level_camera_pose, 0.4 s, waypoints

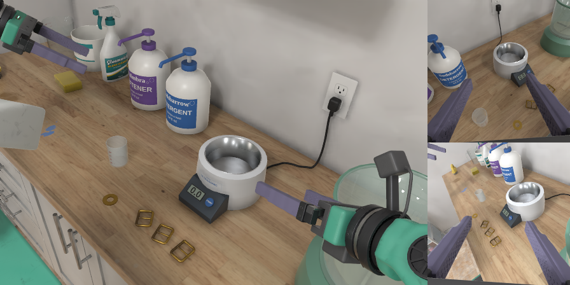R 135 374 364, -40 44 80, 90 37 25, 80. L -247 343 685, 84 52 16, 22 -6 -97, 80. Camera 692, 4 62 78, 100 -7 0
R534593341460544580590537525080 L438586421584552516522494403080

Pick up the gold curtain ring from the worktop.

R530596343460544580590537525077 L438587422584552513522488403073
